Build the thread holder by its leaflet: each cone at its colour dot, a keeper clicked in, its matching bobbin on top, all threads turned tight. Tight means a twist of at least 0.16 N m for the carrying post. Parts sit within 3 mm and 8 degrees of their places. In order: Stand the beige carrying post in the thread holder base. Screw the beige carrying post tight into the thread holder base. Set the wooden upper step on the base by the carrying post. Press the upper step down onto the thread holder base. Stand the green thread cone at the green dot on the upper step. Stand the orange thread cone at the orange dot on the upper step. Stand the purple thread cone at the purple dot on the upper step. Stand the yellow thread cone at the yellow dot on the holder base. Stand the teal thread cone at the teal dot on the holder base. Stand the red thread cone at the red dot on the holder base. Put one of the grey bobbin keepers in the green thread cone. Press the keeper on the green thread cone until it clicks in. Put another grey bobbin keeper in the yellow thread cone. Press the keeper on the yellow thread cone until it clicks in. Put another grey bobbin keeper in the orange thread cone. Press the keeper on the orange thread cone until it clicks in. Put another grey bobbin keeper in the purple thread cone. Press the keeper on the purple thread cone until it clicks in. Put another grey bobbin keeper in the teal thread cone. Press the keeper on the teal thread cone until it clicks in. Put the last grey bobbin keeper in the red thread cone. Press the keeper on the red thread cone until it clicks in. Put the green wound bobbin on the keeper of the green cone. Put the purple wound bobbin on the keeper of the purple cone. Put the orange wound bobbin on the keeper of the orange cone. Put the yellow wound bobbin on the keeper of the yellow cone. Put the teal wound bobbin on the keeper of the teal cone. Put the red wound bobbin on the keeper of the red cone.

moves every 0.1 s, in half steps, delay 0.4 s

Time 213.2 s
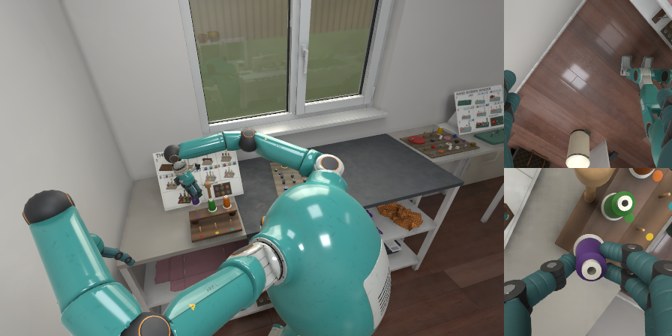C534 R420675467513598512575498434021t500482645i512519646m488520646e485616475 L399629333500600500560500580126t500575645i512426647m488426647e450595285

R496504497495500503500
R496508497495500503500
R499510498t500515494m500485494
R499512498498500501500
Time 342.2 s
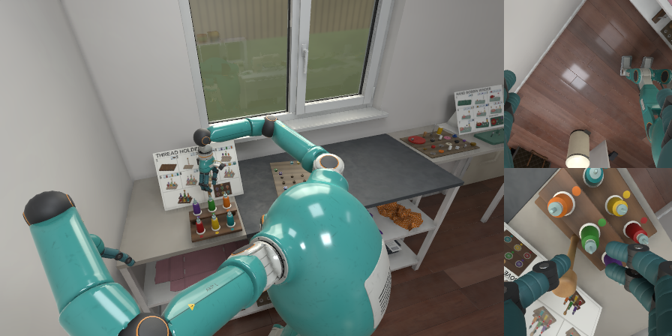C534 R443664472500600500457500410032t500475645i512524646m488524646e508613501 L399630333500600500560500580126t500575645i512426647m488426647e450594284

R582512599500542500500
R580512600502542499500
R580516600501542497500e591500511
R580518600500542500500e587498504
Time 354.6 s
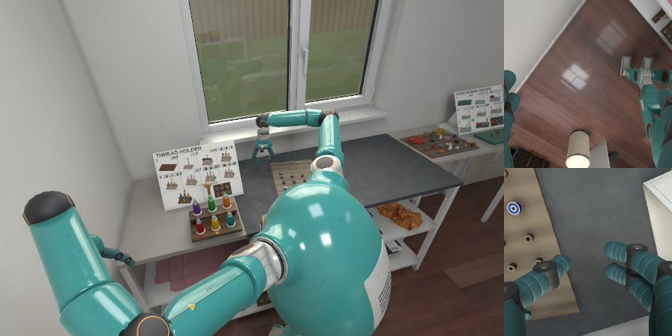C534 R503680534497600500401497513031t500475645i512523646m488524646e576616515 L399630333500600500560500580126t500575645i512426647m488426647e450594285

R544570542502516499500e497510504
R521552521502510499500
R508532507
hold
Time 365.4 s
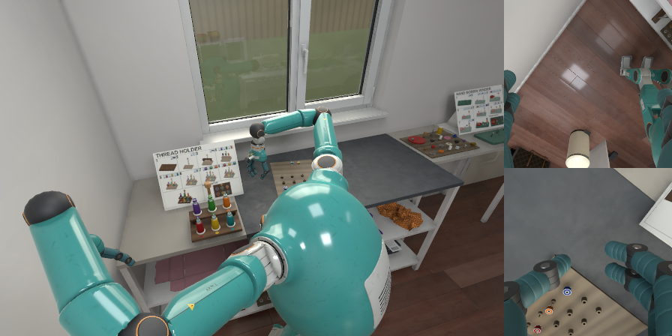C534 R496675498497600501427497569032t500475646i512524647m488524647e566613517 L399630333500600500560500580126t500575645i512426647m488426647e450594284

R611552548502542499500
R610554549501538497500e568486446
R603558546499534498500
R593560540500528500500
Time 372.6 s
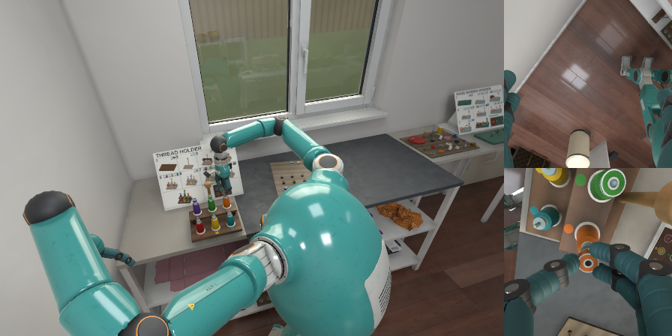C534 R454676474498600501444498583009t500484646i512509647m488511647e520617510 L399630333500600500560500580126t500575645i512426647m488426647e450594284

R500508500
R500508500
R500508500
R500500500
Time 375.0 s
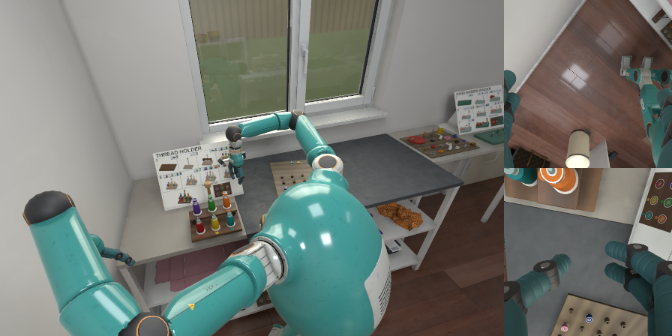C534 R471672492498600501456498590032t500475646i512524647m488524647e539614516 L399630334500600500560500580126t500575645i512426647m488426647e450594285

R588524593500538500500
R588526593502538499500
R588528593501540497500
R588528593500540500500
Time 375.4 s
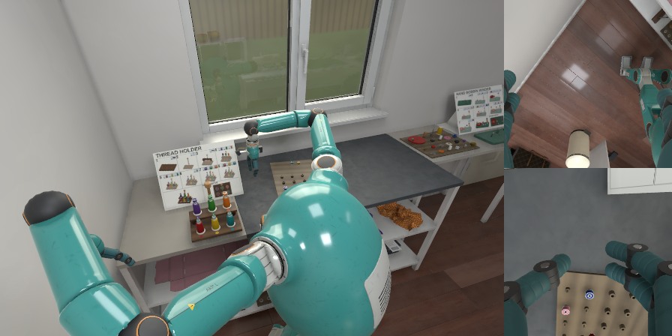C534 R490676512499600502481498598032t500475646i512524647m488524647e562614518 L399630333500600500560500580126t500575645i512426647m488426647e450594284

R588528593500540500500
R587528591502540499500
R587528591502538499500
R587530591502536499500
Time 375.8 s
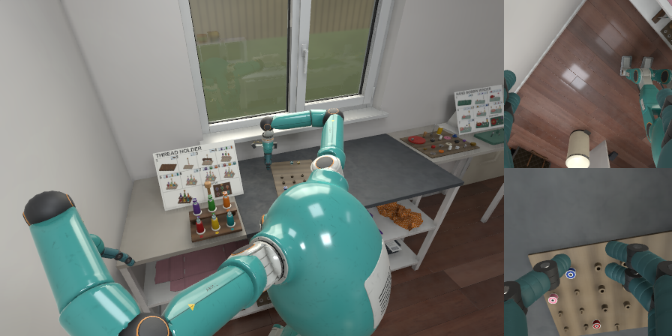C534 R509682532500600502510498599032t500475646i512524647m488524647e580615514 L399630333500600500560500580126t500575645i512426647m488426647e450594284

R585534592502534499500
R585536592500530500500
R586538589500528500500e487514510
R582542585502524499500e476518515
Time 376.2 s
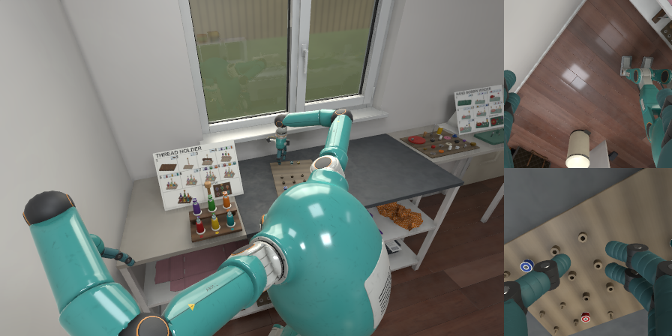C534 R528688552500600502538498592032t500475646i512524647m488524647e588614511 L399630333500600500560500580126t500575645i512426647m488426647e450594285

R571544579502520499500
R555544559502514499500
R534540536502508499500
R515524515
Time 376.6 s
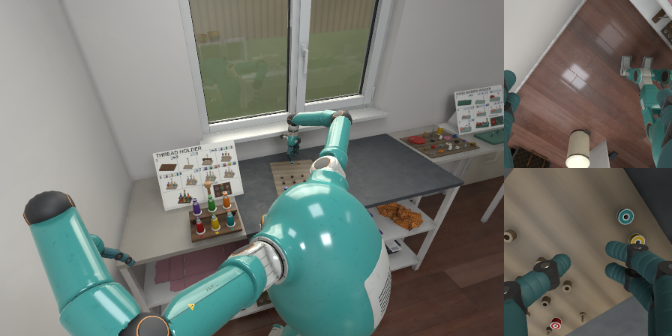C534 R547696571501600501558499581032t500475646i512524647m488524647e588617512 L399630333500600500560500580126t500575645i512426647m488426647e450594285

hold
R500500500
hold
R500502500
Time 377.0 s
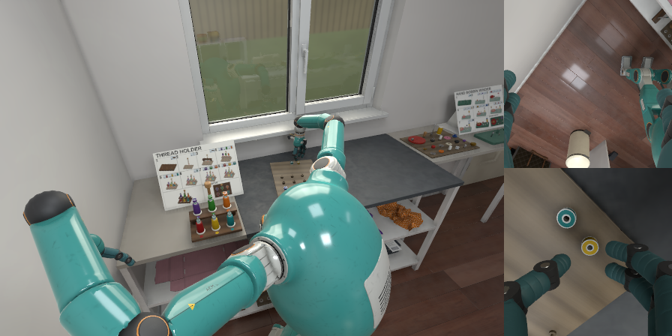C534 R557705582501600501565498576032t500475646i512524647m488524647e582623515 L399630334500600500560500580126t500575645i512426647m488426647e450594285

R497510499
R497518499
R497524499
R500526500
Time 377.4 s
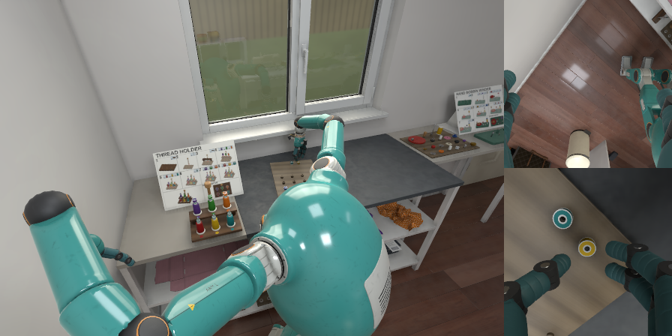C534 R557705583501600502565498576032t500475646i512524647m488524647e582624515 L399630333500600500560500580126t500575645i512426647m488426647e450594285

R500526500
R500522500
R500514500
R500504500
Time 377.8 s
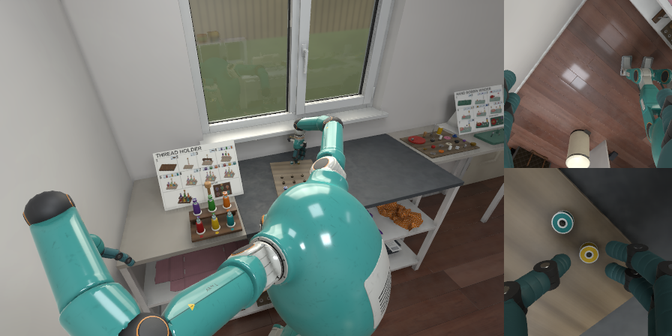C534 R557709582501600502565498576032t500475646i512524647m488524647e581625516 L399630333500600500560500580126t500575645i512426647m488426647e450594285

Rt500500499
hold
Rt500505500i500495500m500495500
Rt500504500i500494500
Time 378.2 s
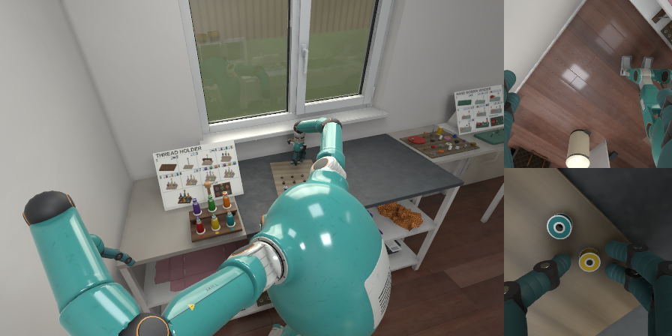C534 R557713582501600502565498576032t500475646i512524647m488524647e580627516 L399630333500600500560500580126t500575645i512426647m488426647e450594285

Rt500505500i500494500m500495500
Rt500505500i500494500m500495500
Rt500505500i500494500m500495500
Rt500505500i500494500m500495500
Rt500505500i500494500m500494500
Rt500505500i500494500m500494500
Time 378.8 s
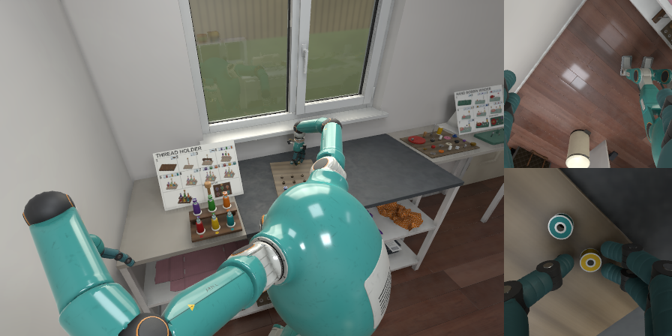C534 R557713582501600502565498576024t500478646i512519647m488519647e580627516 L399630333500600500560500580126t500575645i512426647m488426647e450594285

Rt500501500i500496500m500494500
Rt500504498i500497498m500498499
Rt500507497i500495497m500497498
Rt500511496i500493497m500495497
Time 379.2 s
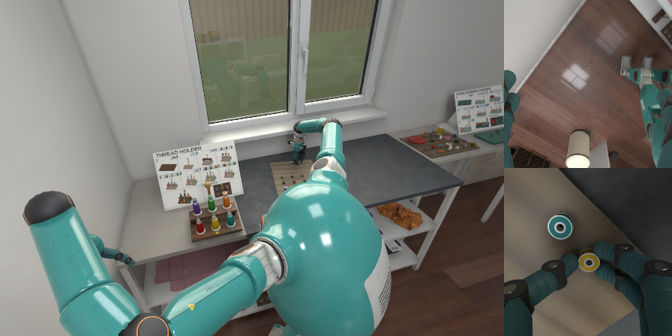C534 R557713582501600502565498576013t500483646i512513647m488514647e580627516 L399630333500600500560500580126t500575645i512426647m488426647e450594285

R500498500
R497482499
R491464491500498500500i500492497
R470448466500492500500t500508497
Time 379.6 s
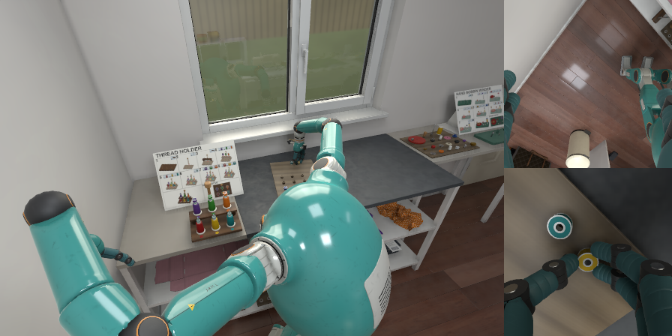C534 R557713582501600502565498576011t500483646i512511647m488511647e580627516 L399630333500600500560500580126t500575645i512426647m488426647e450594285

R449440441500484500500
R431442424500478500500
R421448411500474500500
R416454407500470500500
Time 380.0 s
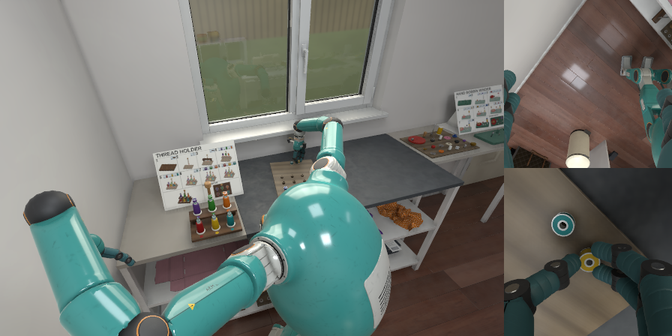C534 R556710582501600502565498576009t500485645i512511647m488511646e581625516 L399630334500600500560500580126t500575645i512426647m488426647e450594285

R418458406497466499500
R418460406497464499500
R415462405498462501500
R414464403498458501500
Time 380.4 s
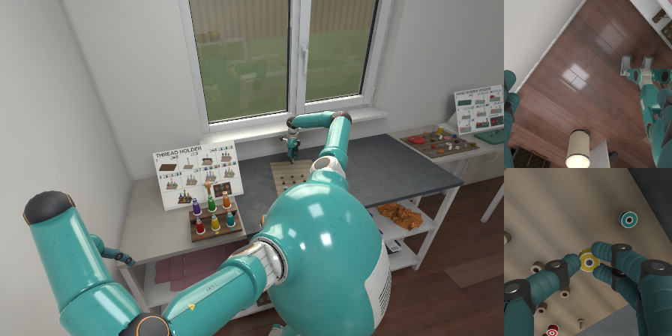C534 R542697566501600503552497585009t500485645i512511647m488511646e589617511 L399630333500600500560500580126t500575645i512426647m488426647e450594285

R415464405500456500500e464494513
R415466405500454500500e454494516
R414466403498454501500e446498518
R414470403497454499500e434502521
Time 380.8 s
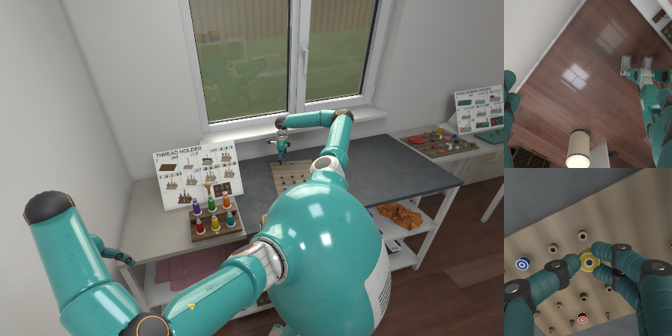C534 R524688546501600503528497596009t500485645i512511647m488511646e589614511 L399630333500600500560500580126t500575645i512426647m488426647e450594285

R414466403499454498500e419500520
R414468403500452500500e413500516
R414472403498452501500e406500511
R414474403498454501500e400498505
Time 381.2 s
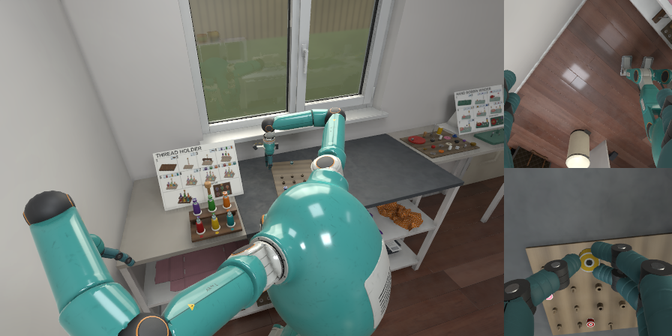C534 R506681525500600504494496600009t500485645i512511647m488511646e580614514 L399630333500600499560500580126t500575645i512426647m488426647e450594285

R414476403500456500500e391494497
R414480403500458500500e389496489
R413484402498458501500e385498479
R413490402498460501500e384498468
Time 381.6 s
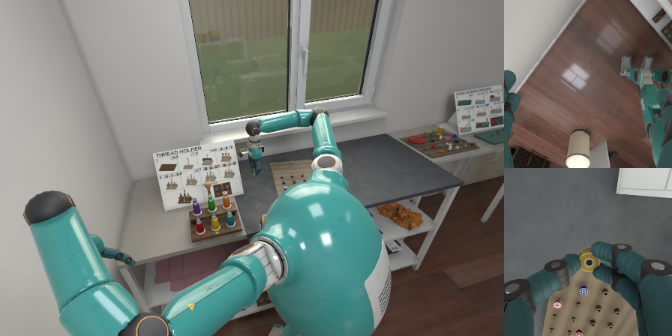C534 R490675507499600503464496593009t500485645i512511647m488511646e561614517 L399630333500600499560500580126t500575645i512426647m488426647e450594285

R413498402500464500500e383500458
R414508403501468502500e388506450
R415524405499470503500e396514445
R427548417498474501500
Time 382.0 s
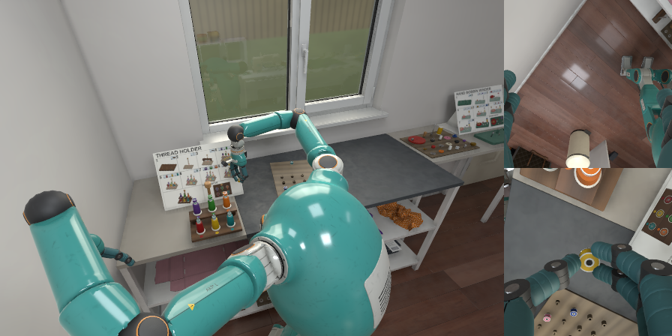C534 R469669483498600503432497574009t500485645i512511647m488511646e537613515 L399630333500600499560500580126t500575645i512426647m488426647e450594285

R441566434500478500500
R466570459500484500500
R486556483499490503500
R496530497
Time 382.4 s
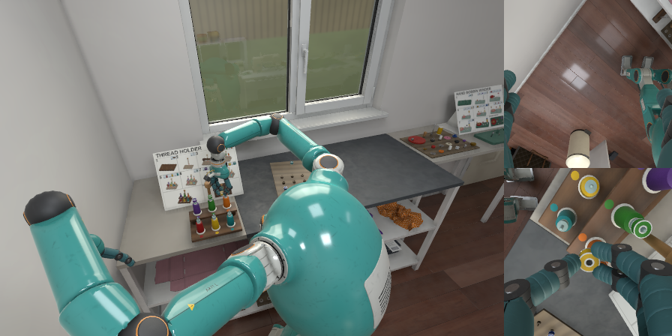C534 R450671462498600502416497554009t500485645i512511647m488511646e512614504 L399630333500600499560500580126t500575645i512426647m488426647e450594285

R500510500
hold
hold
hold
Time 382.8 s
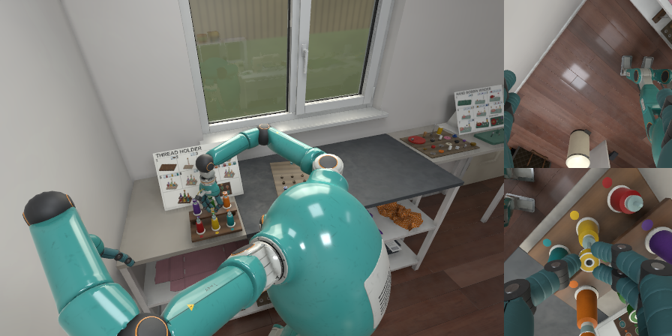C534 R442685452498600502410497543009t500485645i512511647m488511646e501622497 L398630333500600500560500580126t500575645i512426647m488426647e450594285

R501502502499500503500
R500506504498500505500
R499508503497500504500
R501510502
R500512500
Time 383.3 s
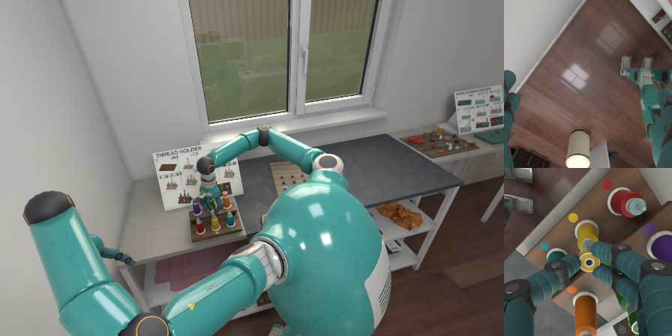C534 R441686452497600501410497543009t500485645i512511647m488511646e501622498 L399630333500600500560500580126t500575645i512426647m488426647e450594284

R500512500
R500512500
R500512500
R500512500
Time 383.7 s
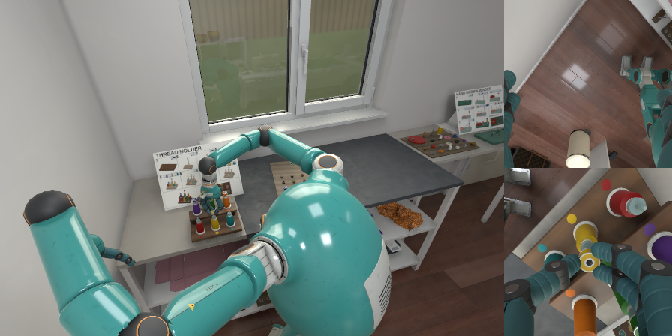C534 R442687453495600500410495543009t500485645i512511647m488511646e503624499 L399630333500600500560500580126t500575645i512426647m488426647e450594284

R500510500
R500508500
R500506500
R500506500
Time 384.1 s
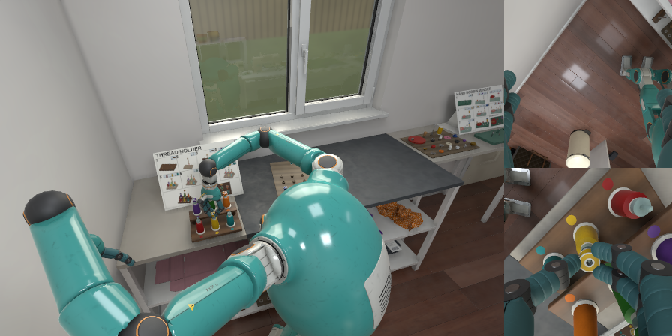C534 R442690453495600500410495543009t500485645i512511647m488511646e502625499 L399630333500600500560500580126t500575645i512426647m488426647e450594284

R500506500
R500508500
R500500500
hold
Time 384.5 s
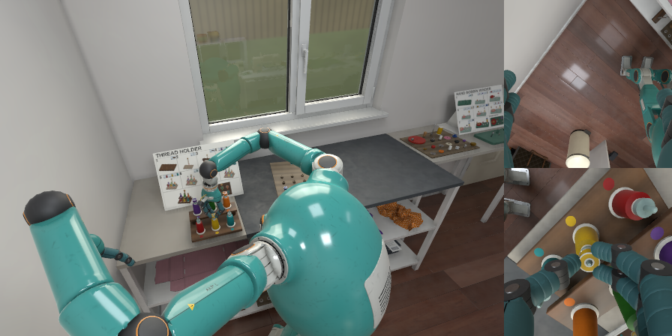C534 R441692453495600500410495543009t500485645i512511647m488511646e502626499 L399630333500600500560500580126t500575645i512426647m488426647e450594284

hold
hold
hold
hold
R500502500t500507497
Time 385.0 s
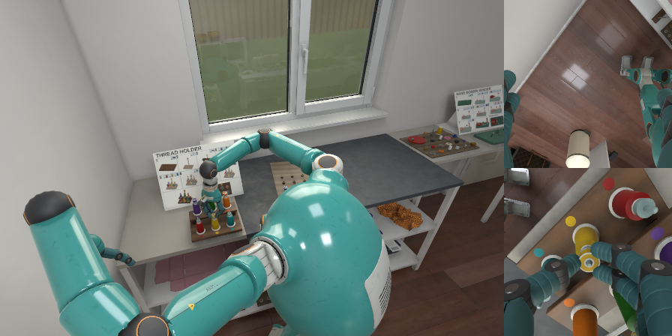C534 R441692453495600500410495543009t500485645i512511647m488511646e502626499 L399630333500600500560500580126t500575645i512426647m488426647e450594284

Rt500503499i500497499m500498499
Rt500499500i500501500m500501500
R500496500t500498500i500502500m500502500
R500480500t500497500i500503500m500503500
R502460503500502500500t500496500i500504500m500504500
R510434515500506500500t500491500i500511500m500510500
R524416530500512500500t500494500
R547422556500518500500
R565438580500522500500m500503500e583462547
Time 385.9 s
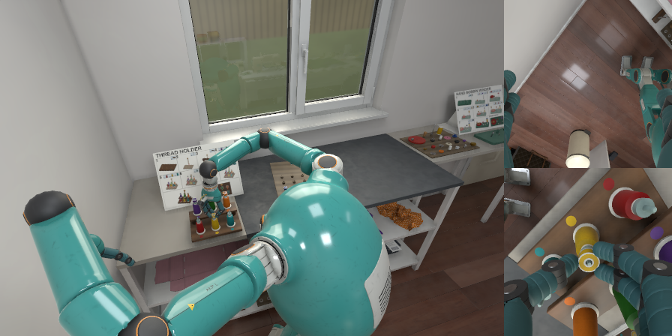C534 R442690453495600500410495543014t500482646i512513647m488514646e502626499 L399630333500600500560500580126t500575645i512426647m488426647e450594284

R575460593499526498500e599472550
R578476599501528497500e603484546
R580492600501532497500e607494541
R580500600499534498500e610498533
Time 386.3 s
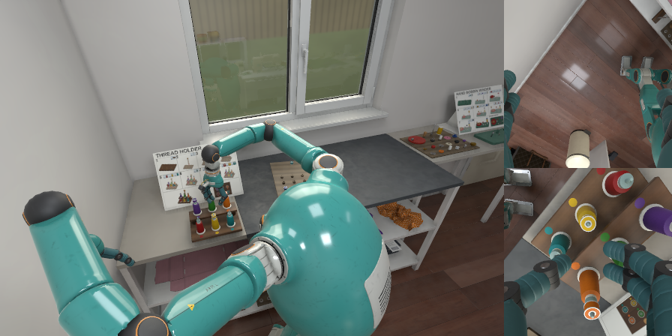C534 R445677457494600501413495549030t500475646i512522647m488522646e510618504 L399630333500600500560500580126t500575645i512426647m488426647e450594284

R581508601499536498500e609502524
R581510601501536497500e606498514
R580516600501538497500
R579518600499540498500
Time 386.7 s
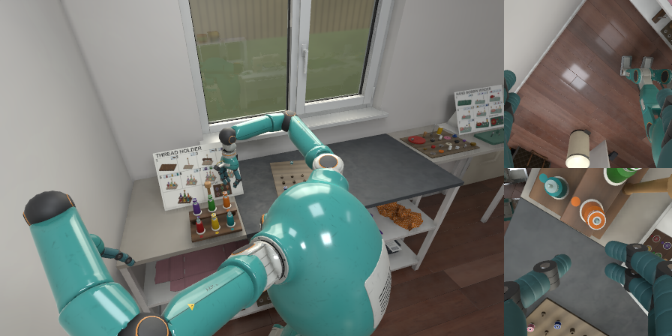C534 R464669480495600502426495568032t500475646i512524647m488524647e532614514 L399630333500600500560500580126t500575645i512426647m488426647e450594284

R579520600500540500500
R580522600502540499500
R579524598501540497500
R578526599499540498500
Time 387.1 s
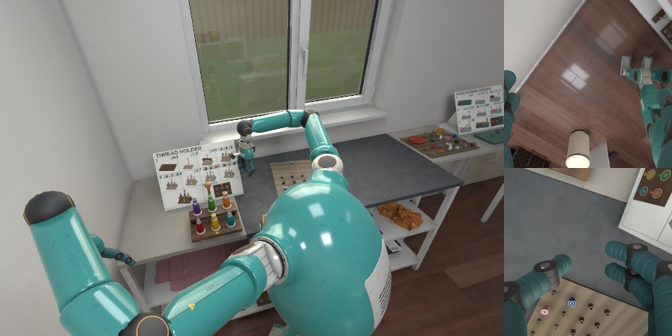C534 R481671502497600502448496585032t500475646i512524647m488524647e556614518 L399630333500600500560500580126t500575645i512426647m488426647e450594284

R578526599500540500500
R579528598502540499500
R579530598502538499500
R578532599499536498500
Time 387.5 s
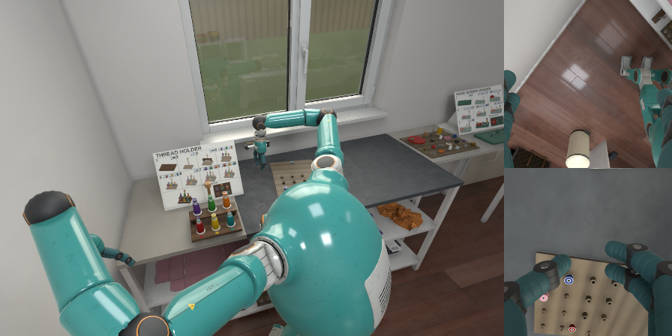C534 R499676524498600503475497597032t500475646i512524647m488524647e574614516 L399630333500600500560500580126t500575645i512426647m488426647e450594284

R578534599500534500500
R577536597500532500500e502502499
R577540594502528499500e492510507
R572544593502526499500e482522512
